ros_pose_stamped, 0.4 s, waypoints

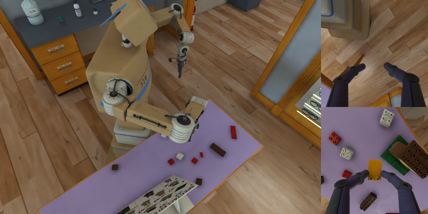R 380 -173 809, 0 0 -100, 0 100 0, 25, tips 0 -20 145, 0 21 146. L 280 343 807, 0 0 -100, -13 99 0, 43, tips 0 31 146, 0 -29 147. Base. Camera 279 -765 1861, -7 59 -80, 99 14 2
right_pose: {position: {x: 0.3798, y: -0.1734, z: 0.8094}, orientation: {x: 0.001, y: 1.000, z: 0.000, w: 0.002}}
right_gripper: {position: 0.0246}
right_thumb: {thumb_x: 0.0000, thumb_y: -0.0204, thumb_z: 0.1451}
right_index: {index_x: 0.0000, index_y: 0.0208, index_z: 0.1457}
left_pose: {position: {x: 0.2798, y: 0.3435, z: 0.8068}, orientation: {x: -0.063, y: 0.998, z: -0.002, w: 0.001}}
left_gripper: {position: 0.0433}
left_thumb: {thumb_x: 0.0000, thumb_y: 0.0305, thumb_z: 0.1460}
left_index: {index_x: 0.0000, index_y: -0.0294, index_z: 0.1467}
base: {forward: 0.0000, left: 0.0000, turn_left: 0.000}

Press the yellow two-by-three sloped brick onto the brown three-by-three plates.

right_pose: {position: {x: 0.3545, y: -0.0806, z: 0.8349}, orientation: {x: 0.297, y: 0.955, z: 0.002, w: 0.000}}
right_gripper: {position: 0.0097}
right_thumb: {thumb_x: 0.0000, thumb_y: 0.0090, thumb_z: 0.1305}
right_index: {index_x: 0.0000, index_y: -0.0212, index_z: 0.1217}
left_pose: {position: {x: 0.2797, y: 0.3442, z: 0.8065}, orientation: {x: -0.063, y: 0.998, z: -0.002, w: 0.000}}
left_gripper: {position: 0.0440}
left_thumb: {thumb_x: 0.0000, thumb_y: 0.0310, thumb_z: 0.1457}
left_index: {index_x: 0.0000, index_y: -0.0298, index_z: 0.1467}
base: {forward: -0.0001, left: -0.0001, turn_left: 0.000}
